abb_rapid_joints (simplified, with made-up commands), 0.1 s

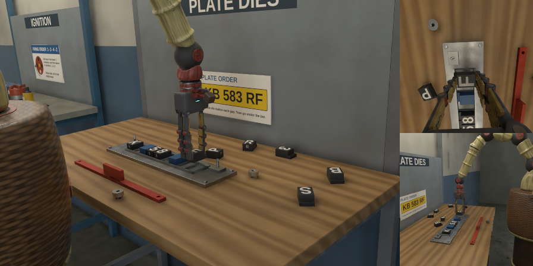R joints -20 33 38 83 0 27 -91, 566 201 75, -1 0 -100, -93 -36 1, 47. Torso joints 415. Base. Camera 188 -857 440, 34 90 -27, 93 -37 -6
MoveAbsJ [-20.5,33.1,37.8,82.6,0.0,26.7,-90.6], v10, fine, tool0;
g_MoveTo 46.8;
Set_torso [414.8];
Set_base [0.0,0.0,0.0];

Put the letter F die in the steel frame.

MoveAbsJ [-20.5,34.4,37.9,81.7,0.0,26.2,-90.6], v60, fine, tool0;
g_MoveTo 38.9;
